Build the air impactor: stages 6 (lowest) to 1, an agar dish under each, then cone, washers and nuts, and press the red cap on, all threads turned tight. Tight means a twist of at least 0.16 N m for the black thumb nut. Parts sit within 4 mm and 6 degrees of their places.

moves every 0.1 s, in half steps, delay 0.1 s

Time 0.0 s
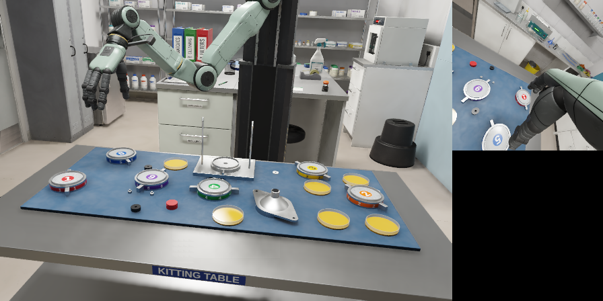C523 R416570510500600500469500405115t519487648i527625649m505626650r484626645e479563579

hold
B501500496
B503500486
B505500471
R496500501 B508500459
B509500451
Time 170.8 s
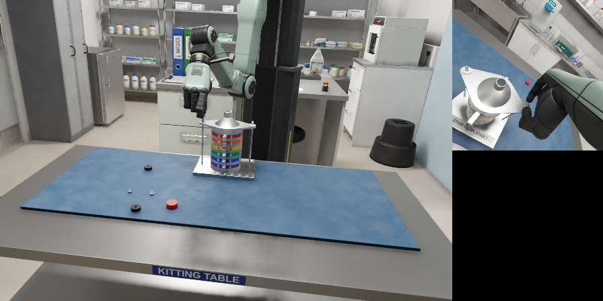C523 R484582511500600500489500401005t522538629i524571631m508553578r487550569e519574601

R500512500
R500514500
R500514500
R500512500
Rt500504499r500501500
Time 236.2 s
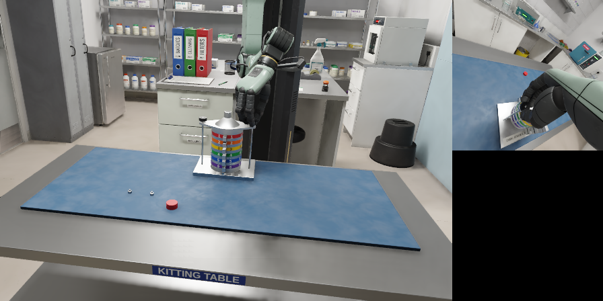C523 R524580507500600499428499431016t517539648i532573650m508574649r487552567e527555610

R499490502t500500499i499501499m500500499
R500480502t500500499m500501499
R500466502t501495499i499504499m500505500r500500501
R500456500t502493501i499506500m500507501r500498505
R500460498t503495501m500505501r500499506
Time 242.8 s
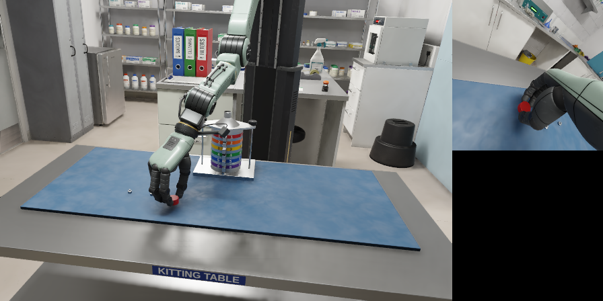C523 R470617449500600500437500422021t520534648i531576650m508574650r487550570e509535555

R511426520502490500500t500514496i499494498m500492497
R516428529502488500500t500516496i499493498r500501498
R521432536500488500500t501518495i499492498m500491496r500501499
R528438546500486500500
R533442558502484500500t501518495
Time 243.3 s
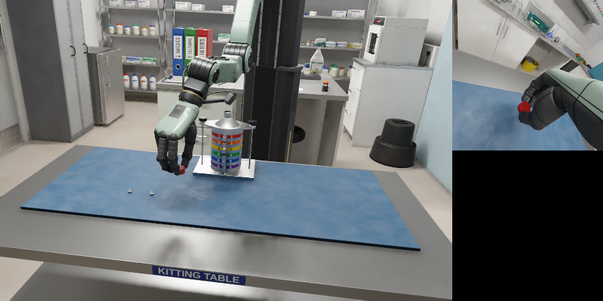C523 R474597456499600499446499416021t520535648i531575650m508574650r487551568e512543566

R538444567502482500500
R541444572501482498500
R544446576501480498500
R544446576502480500500
R544446576504480499500
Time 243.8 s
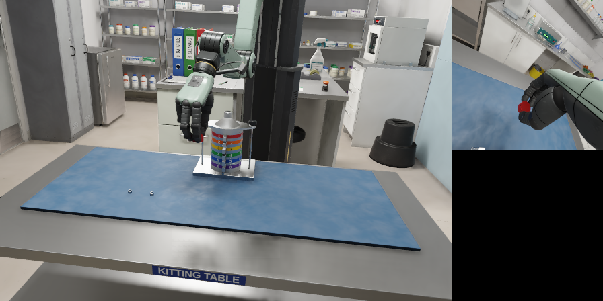C523 R485581476499600499461499408021t520535648i531575650m508574650r487551567e517550583

R544446576504480499500
R544446576502482500500
R544448576501482498500
R543450574503484497500
R540458570504486499500
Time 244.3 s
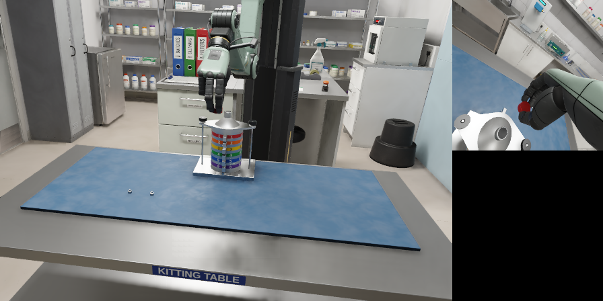C523 R498566497499600499478499402021t520535648i531575650m508574650r487551567e521554597

R533486558502488500500
R525516543501490498500
R515532525501494498500
R506534509502496500500
R500522502
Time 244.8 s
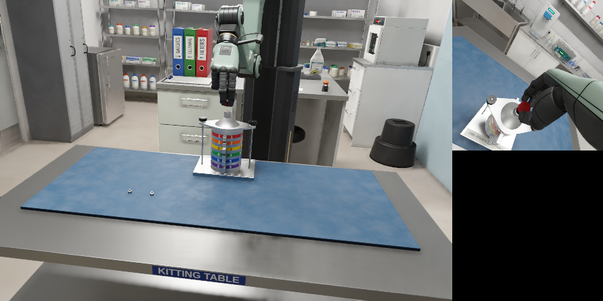C523 R505567509500600500487500401021t520535648i531575650m508574650r487551567e525555609

hold
R500500500
hold
R500500500
R498506499
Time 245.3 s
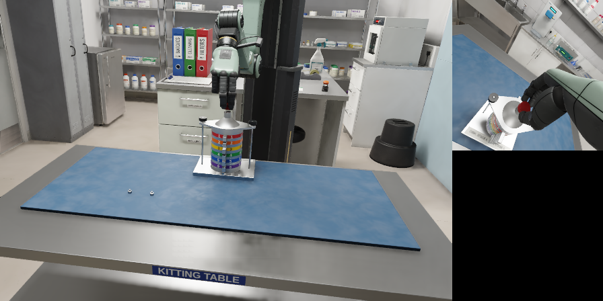C523 R505568509500600500488500401021t520535648i531575650m508574650r487551567e525555610

R498512499
R498516499
R500516500
R500516500t500517495m499490496
R500516500
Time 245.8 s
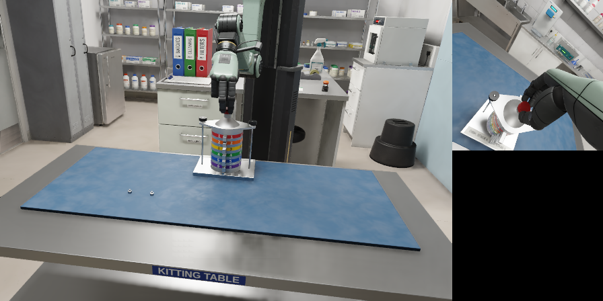C523 R504572509500600500487500401021t520535648i531575650m508574650r487551567e526555611

R500516500
R500514500
R498514500
hold
hold
R500520502t501522494i499491498m500489496
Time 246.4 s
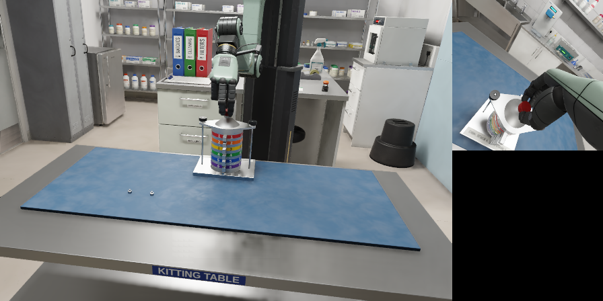C523 R504574508500600499488499401021t519534648i531575649m507573649r487551567e526555612

R500526502t503532489i498487496m500485493
Rt503533488i498486495m500484493
Rt504534487i497485494
Ri497485495
hold
hold
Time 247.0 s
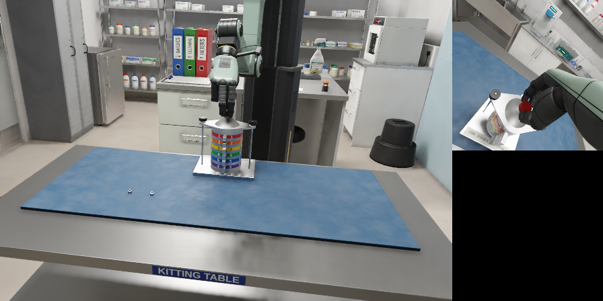C523 R504575508500600499487499401020t520535648i531574649m508573648r487551567e526555613

R498514500t503530490i498487496m499486495
R498510500t503527491i498488496m499488496
R500504500t502525492i498489496m500489496
R500500500t502523493i498490497
R498498500t502522493i498491497m500490496
Rt502521494m499490497
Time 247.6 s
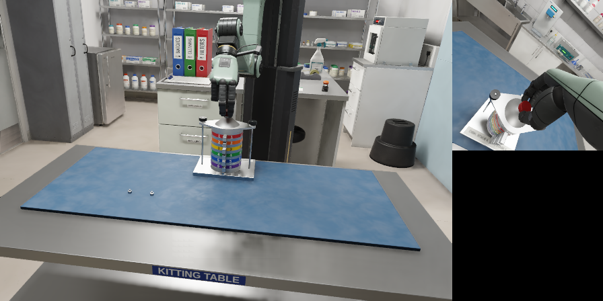C523 R504574508500600500488500401020t520534648i531575649m508573649r487551567e526555613

hold
Rt501520494i499491497
Rt501519495i499492498m500491497
Rt501509498i499496499m500496498
R500498500t500500499i499500500m500501500
R500496500t500499500i500501500
Ri500501500
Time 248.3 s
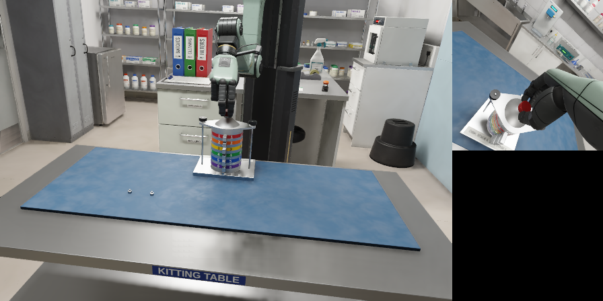C523 R504574508500600500488500401022t520533649i531576650m507574649r487551567e526555613

R500490502t500499500m500501500
R500480502i500501500m500502500
R499464496t500495500i500505500m500506500r500499501
R499444490t500493500i500510500m500511500r500498506
R496440468t500492500i500510500m501512500r500497508
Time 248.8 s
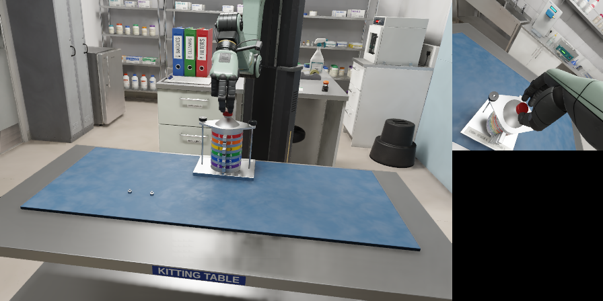C523 R504569508500600500487500401028t520531648i531578650m507577650r487551568e525555610

R493450440t500495500m501508500r500498508
R491460424t500498500r500499506
R491468422r500500504
R492476434
R495484456
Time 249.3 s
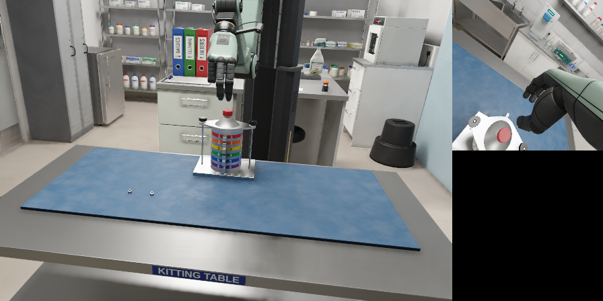C523 R502556493500600501488501401046t519523649i531588650m508589650r487548578e519552588

R498492478r500500501
R500496492
hold
hold
hold
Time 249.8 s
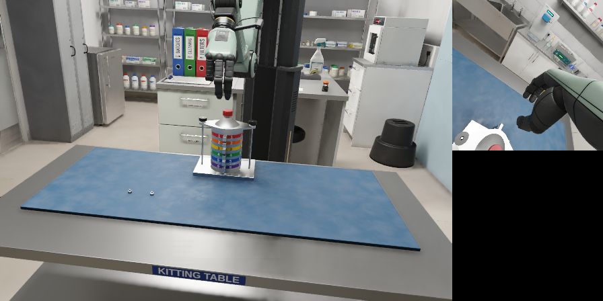C523 R502554486500600500487500401046t520523649i531588650m508589650r487548580e518550582

hold
hold
hold
hold
hold
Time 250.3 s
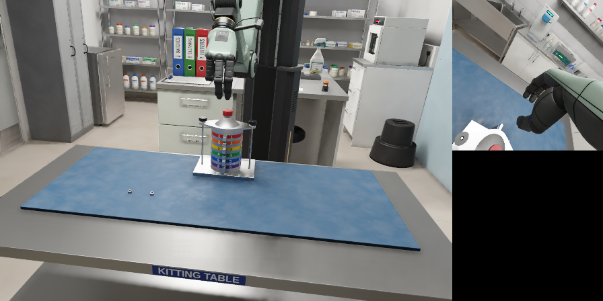C523 R502554486500600500487500401046t520523649i531588650m508589650r487548580e518550582

hold
hold
hold
hold
hold
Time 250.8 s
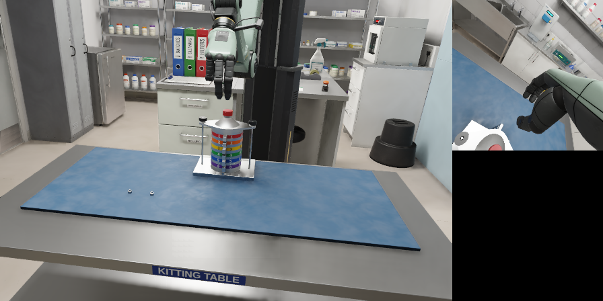C523 R502554486500600500487500401046t520523649i531588650m508589650r487548580e518550582

done
